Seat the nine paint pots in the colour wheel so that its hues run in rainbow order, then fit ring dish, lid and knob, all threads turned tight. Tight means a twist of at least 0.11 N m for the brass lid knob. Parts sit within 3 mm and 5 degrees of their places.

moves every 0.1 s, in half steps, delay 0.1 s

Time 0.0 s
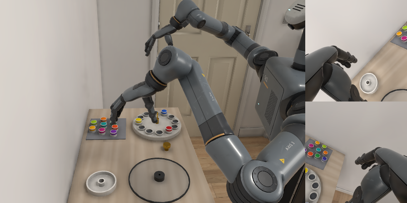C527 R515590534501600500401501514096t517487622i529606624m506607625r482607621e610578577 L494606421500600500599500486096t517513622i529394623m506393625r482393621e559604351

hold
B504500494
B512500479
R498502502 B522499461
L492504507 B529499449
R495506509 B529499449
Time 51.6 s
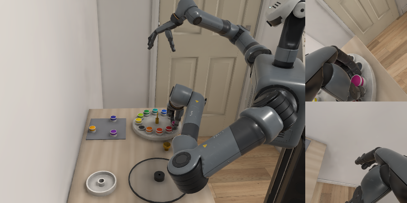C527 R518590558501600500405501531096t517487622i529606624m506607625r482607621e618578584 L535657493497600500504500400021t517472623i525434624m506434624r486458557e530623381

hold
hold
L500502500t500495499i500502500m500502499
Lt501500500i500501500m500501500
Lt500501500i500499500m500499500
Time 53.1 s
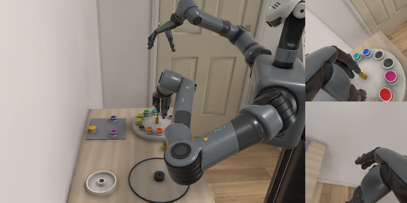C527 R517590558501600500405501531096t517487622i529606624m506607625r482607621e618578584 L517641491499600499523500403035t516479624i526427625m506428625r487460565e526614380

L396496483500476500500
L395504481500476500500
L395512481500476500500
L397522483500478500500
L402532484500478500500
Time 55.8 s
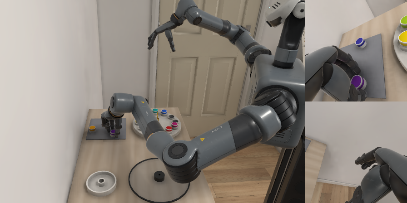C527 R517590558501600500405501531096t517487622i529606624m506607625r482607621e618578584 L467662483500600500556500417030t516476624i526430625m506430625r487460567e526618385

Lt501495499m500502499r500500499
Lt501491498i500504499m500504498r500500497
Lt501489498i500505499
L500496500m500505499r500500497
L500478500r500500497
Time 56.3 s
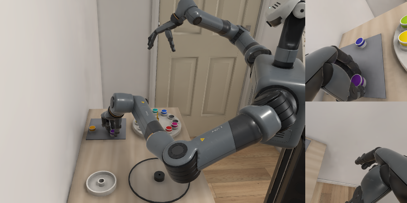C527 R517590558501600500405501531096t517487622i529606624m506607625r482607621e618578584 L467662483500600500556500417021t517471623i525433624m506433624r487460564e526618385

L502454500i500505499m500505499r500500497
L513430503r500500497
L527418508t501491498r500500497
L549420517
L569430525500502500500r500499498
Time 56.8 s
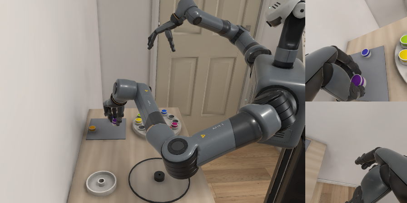C527 R517590558501600500405501531096t517487622i529606623m506607625r482607621e618578584 L471646484500600500556500417021t517471623i525433624m506434624r487460559e525613384

L584446528
L593460530e496490501
L596472533r500499499e495494507
L598482533502502498500
L600492534
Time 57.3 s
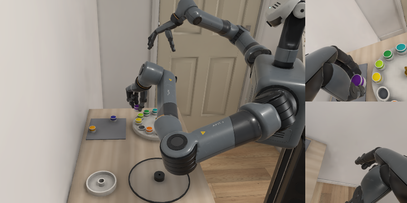C527 R517590558501600500405501531096t517487622i529606624m506607625r482607621e618578584 L495634492499600500555501417021t517471623i525433624m506434624r487458557e524610385

L602502532
L600510532
L598518533500502500500
L596530533
L589544529
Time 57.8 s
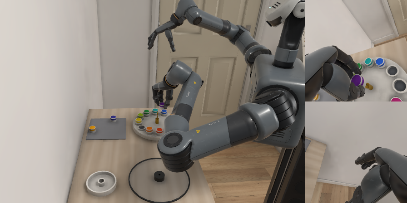C527 R518590558501600500405501531096t517487622i529606623m506607625r482607621e618578584 L525638501499600500554501416021t517471623i525433624m506434624r487458557e523616395

L573558522500502498500
L549564515e509528514
L525558509
L509544502
L502524500500502500500
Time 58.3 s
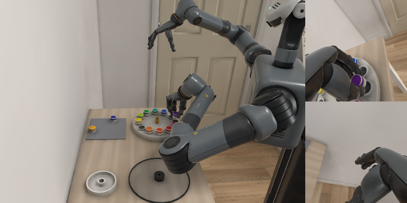C527 R517590558501600500405501531096t517487622i529606623m506607625r482607621e618578584 L536653505500600500554500416021t517471623i525433624m506434624r487458557e526624398

hold
hold
hold
L499504496
L499508494500500502500
L499508496
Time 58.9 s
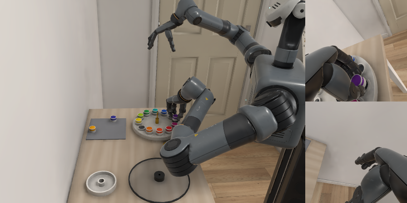C527 R517590558501600500405501531096t517487622i529606624m506607625r482607621e618578584 L536655504500600500553500415021t517471623i525433624m506434624r487458557e526624398

L500508500
L500508500
L500508500
L500510500
L500508500
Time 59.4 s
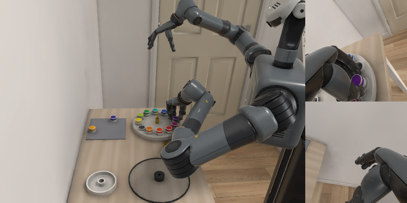C527 R517590559501600500405501531096t517487622i529606623m506607625r482607621e618578584 L536657504499600500553500415021t517471623i525433624m506434624r487458557e527625397

L500504500
hold
hold
L500502498t500496499i500502500m500502499
L500504498t500499500i500501500m500501500
L500502500t500501500i500499500m500499500
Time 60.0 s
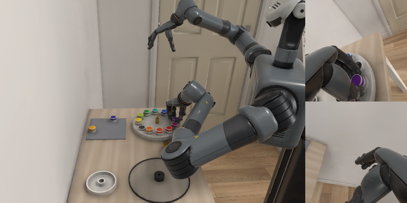C527 R517590558501600500405501531096t517487622i529606624m506607625r482607621e618578584 L536658504499600500553501415021t517471623i525433625m506434624r487458557e527626397

L500498500t500501500i500498500m500498500
L500486500t500502500i500497500m500497500
L498470500t500503500i500497500m500497500
L488448501t500506500i500496500m500496500r500501503
L474436502500498500500m500496500r500502506
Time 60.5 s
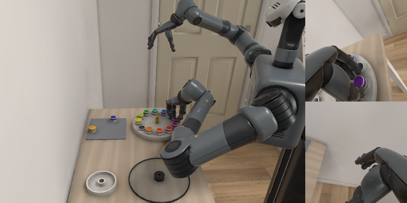C527 R517590558501600500405501531096t517487622i529606623m506607625r482607621e618578584 L536655504499600500553500415027t517474624i526430625m506431624r487458557e526625397

L448434506r500502506
L424442507r500501506
L410456508t500501500e485460499
L402468510500498500500r500500503
L400480511
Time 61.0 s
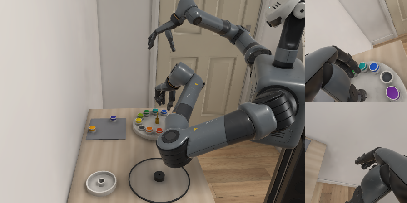C527 R517590558501600500405501531096t517487622i529606624m506607625r482607621e618578584 L520639506499600500554500416035t517479624i526427625m506427624r487460565e522615398

L400490511
L397498509500500500500
L396504510500498500500
L398512511
L402522510
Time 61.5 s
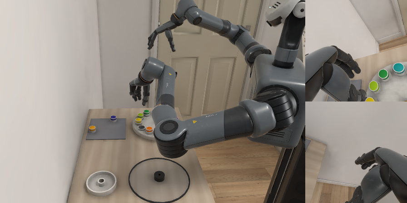C527 R517590558501600500405501531096t517487622i529606624m506607625r482607621e618578584 L489637509500600500555500416036t517479624i526427625m506427624r487460567e520610404

L404532510
L410542508
L426554507500498500500
L446560506
L470554505
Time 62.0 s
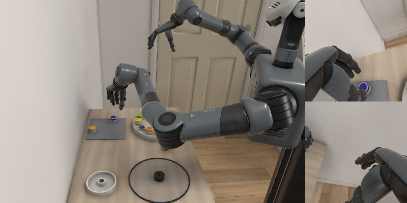C527 R517590558501600500405501531096t517487622i529606623m506607625r482607621e618578584 L467646512501600500556499417036t517479624i526427625m506427624r487460567e520610412

L488542501
L498524500
hold
hold
hold
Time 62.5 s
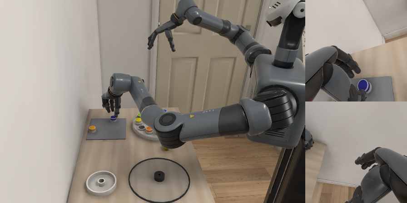C527 R517590558501600500405501531096t517487622i529606624m506607625r482607621e618578584 L463655512501600500556500417036t517479624i526427625m506427624r487460567e521613415

L500514498
L498524498
L500528498
L500524500
L502518500e500502500
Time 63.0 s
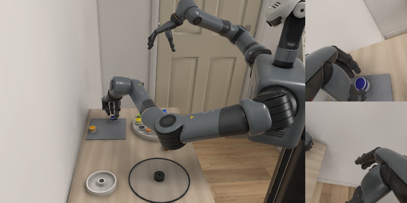C527 R517590558501600500405501531096t517487622i529606624m506607625r482607621e618578584 L462659512501600500556500417036t517479624i526427625m506427624r487460567e522615415

L502512500e498498498
L500506500
hold
hold
hold
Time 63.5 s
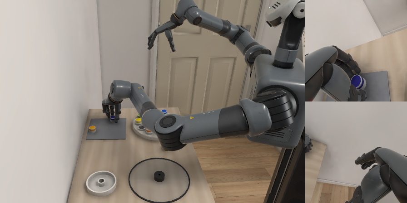C527 R517590558501600500405501531096t517487622i529606623m506607625r482607621e618578584 L463662512500600500556500417036t517479624i526427625m506427624r487460567e521615415

Lt500494500i499506500m500505500
Lt500489500i499511500m500510500
Lt500497500i500503500m500503500
Lt501495499i500502499m500502500r500500499
Lt501492498i500503499m500502499r500500497
Lt501490498i500505499m500504499
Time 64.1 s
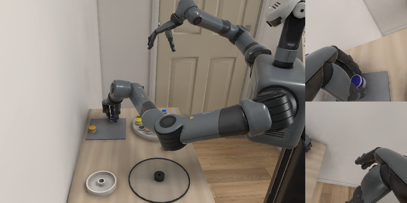C527 R517590558501600500405501531096t517487622i529606624m506607625r482607621e618578584 L463662512500600500556500417023t517473623i525433624m506432624r487460566e521615415

L500488500r500500497
L500468500500502500500t501491498i500506499m500505499r500500497
L506446499500510500500r500500497
L516428500500518500500r500500497
L535424500500524500500r500500497
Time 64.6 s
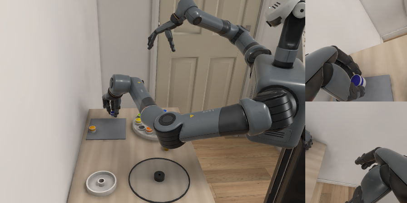C527 R517590559501600500405501531096t517487622i529606623m506607625r482607621e618578584 L464654512500600500552500414021t517471623i525434625m506434625r487460561e520612414

L560430503500528500500
L579444502500530500500r500499498
L589456504500530500500
L595470505500530498500
L599482504500530498500r500499499e499496480
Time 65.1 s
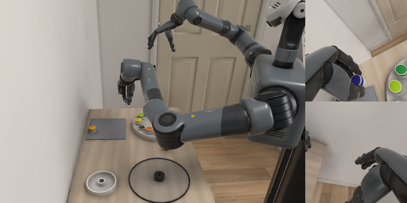C527 R517590558501600500405501531096t517487622i529606623m506607625r482607621e618578584 L483638513499600501527501404021t517471623i525434625m506434625r487459558e519608408

L600490506500530498500
L602496505500530498500
L602506505500530498500r500499499
L600512506500530498500
L600524506500530498500
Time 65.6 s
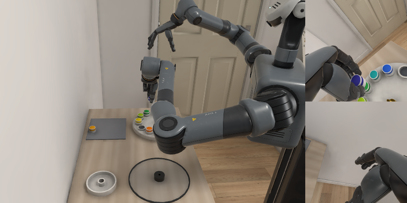C527 R517590558501600500405501531096t517487622i529606623m506607625r482607621e618578584 L513637514500600500496500400021t517471623i525434625m506434625r486458557e520610404

L595534505500530500500
L581546504500528500500
L560558503500526498500
L535558500500520498500
L515546501500512500500
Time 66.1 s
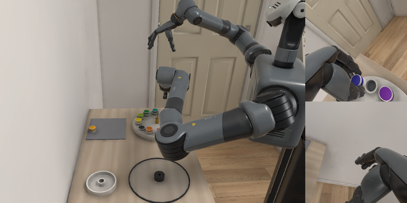C527 R518590558501600500405501531096t517487622i529606623m506607625r482607621e618578584 L532650515500600500472500404021t517471623i525434625m506434625r486457556e522617405

L504530499500506500500
L500514500
hold
hold
hold
L499502496502500502500
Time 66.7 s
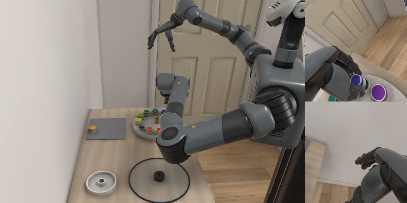C527 R517590558501600500405501531096t517487622i529606624m506607625r482607621e618578584 L532654515500600500470500405021t517471623i525434625m506434625r486457556e523619405

L501506494505500503500
L501508496
L502508500
L500508500
L500508500
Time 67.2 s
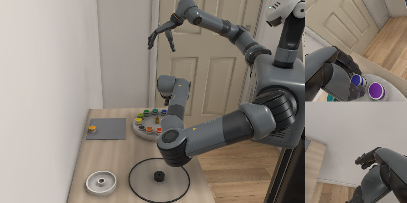C527 R517590558501600500405501531096t517487622i529606624m506607625r482607621e618578584 L532656514499600502470502405021t517471623i525434625m506434625r486457556e523620403

L500508500
L500506500
L500504500
hold
hold
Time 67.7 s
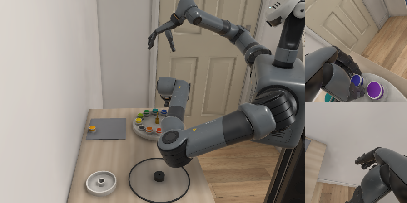C527 R518590558501600500405501531096t517487622i529606624m506607625r482607621e618578584 L532658514499600502470502405021t517471623i525434625m506434624r486457556e524621403

Lt500496499i500503499m500502499
L500502500t500499500i500499500m500500501
Lt500501500m500499500
L500498500t500501500i500498500m500498500
L500484500t500502500i500498500m500497500
L498466498500498500500t500502500i500497500m500496500
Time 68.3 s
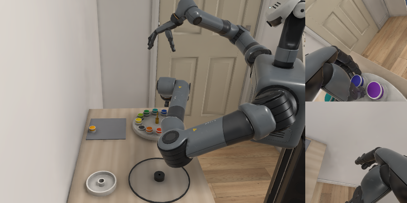C527 R518590558501600500405501531096t517487622i529606624m506607625r482607621e618578584 L532657514499600502470502405024t517473624i525433625m506433624r486457556e524621403

L485444495500492502500t500505500i501495500m500495500r500501504
L469430491499488504500t500505500r500501505
L443430482499484504500r500501505
L417442476499484504500r500501505
L403458471499484504500r500501505
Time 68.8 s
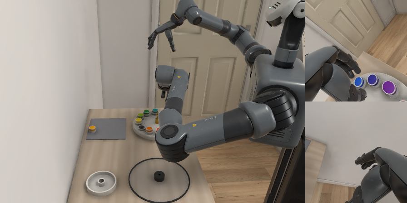C527 R518590559501600500405501531096t517487622i529606624m506607625r482607621e618578584 L525643512496600502478501403035t517478624i526427625m506427624r487458561e521614402

L399468470499482504500r500501504
L397478470499482504500e496474481
L397484470499482506500r500500501
L394492469499482506500
L394498469499482506500
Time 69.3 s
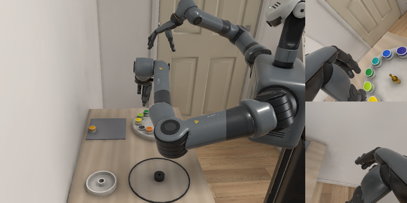C527 R518590558501600500405501531096t517487622i529606624m506607625r482607621e618578584 L497634505492600500494500400036t517479624i526427625m506427624r487460566e519607397

L394504469499482506500
L396510468499484506500
L396516468499484506500
L399524470499482506500
L401534471499482506500
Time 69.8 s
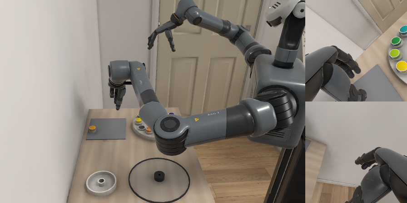C527 R517590558501600500405501531096t517487622i529606624m506607625r482607621e618578584 L468636496487599498510500401036t517479624i526427625m506427624r487460566e519605398

L405544472499484506500
L421556477499488504500
L441562483499492504500
L465558490
L485546495498498502500
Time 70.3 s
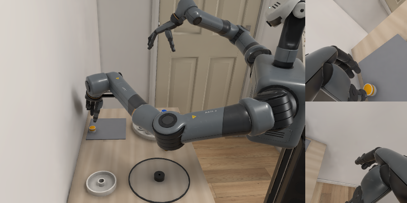C527 R517590559501600500405501531096t517487622i529606624m506607625r482607621e618578584 L443650489484599496523500403036t517479624i526427625m506427624r487460566e519608407

L496524499
L500508502
hold
hold
L502512500
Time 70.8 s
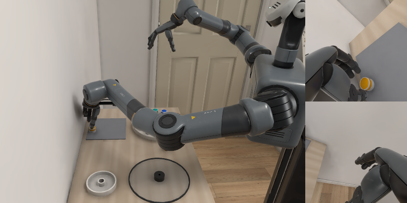C527 R517590558501600500405501531096t517487622i529606624m506607625r482607621e618578584 L442654489483599495524500403036t517479624i526427625m506427624r487460566e519609408

L502524502
L502530502
L500526500
L500518500
L500510500
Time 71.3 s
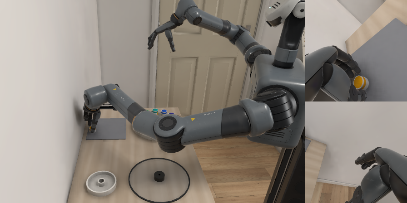C527 R517590558501600500405501531096t517487622i529606624m506607625r482607621e618578584 L442660489483599495524500403036t517479624i526427625m506427624r487460566e520611408

L500506500e500496498
hold
L500498500
hold
hold
hold
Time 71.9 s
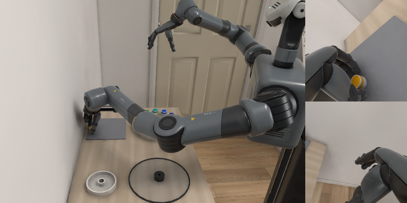C527 R517590558501600500405501531096t517487622i529606624m506607625r482607621e618578584 L442662489483599496524500403036t517479624i526427625m506427624r487460566e520611408

Lt500494500i499506500m500505500
Lt500489500i499511500m500511500
Lt500497500i500502500m500501500
Lt501493498i500503499m500503499r500500498
Lt501490497i500504498m500503498r500500497
hold
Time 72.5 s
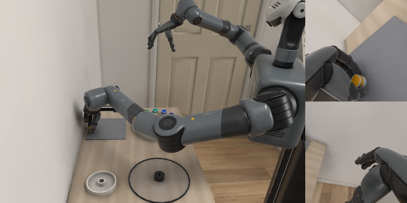C527 R517590558501600500405501531096t517487622i529606624m506607625r482607621e618578584 L442662489483599496524500403022t517471623i525433624m506433624r487460565e520611408

L500488500500502500500i500505499r500500497
L500466500500504500500r500500497
L515450501500512500500
L543448498500526500500i500506499r500500497
L564458500502534500500
